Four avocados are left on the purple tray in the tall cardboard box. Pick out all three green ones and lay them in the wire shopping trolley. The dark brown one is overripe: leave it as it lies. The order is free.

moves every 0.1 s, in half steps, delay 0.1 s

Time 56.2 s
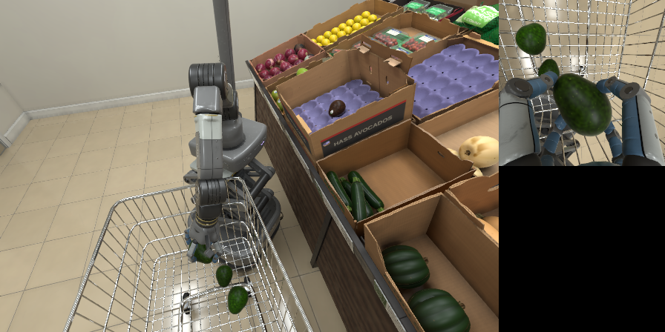C544 R456670331476595482416489554082t500453623i533500623m500547623r466500623e471567394

R475606489509502502500i487504496m504485498r510504497
R477606490507502501500i487504496m504485498r510504497
R478600491508502499500i488504497m504486499r510504498
R483590493507502501500i488504497m504486499r510504498
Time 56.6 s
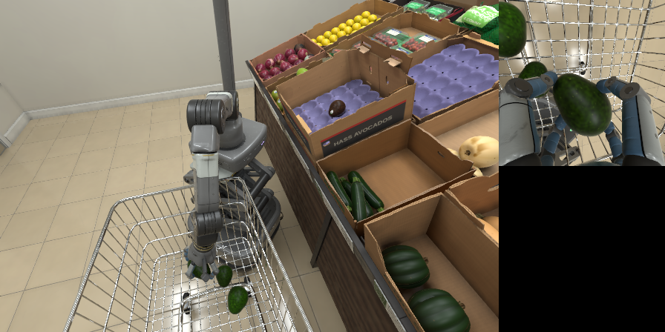C544 R451694329475596490418485555082t500453623i533500623m500547623r466500623e468585382

R488578495504500501500i488504497m504486499r510504498
R491564498503500500500i487504496m504485498r510504497
R496548499i487504496m504485498r510504497
R497534500i487504496m504485498r510504497
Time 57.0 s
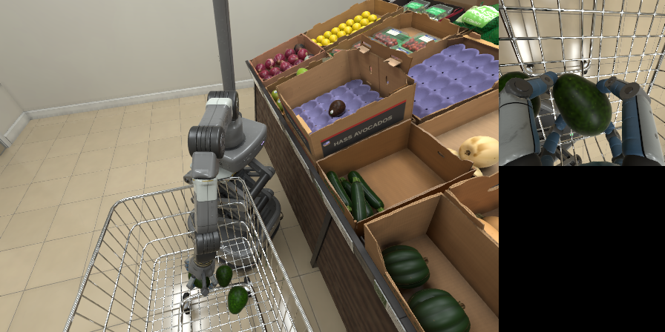C544 R448710328475597494418482554082t500453623i533500623m500547623r466500623e466602377

R499522501t500503500i493502498m502492499r505502499
R500508500t500501500i500500501m500500501r500500501
R500500500t500498500i502500500m500502500r498500500
Rt500496500i504500500m500504500r496500500
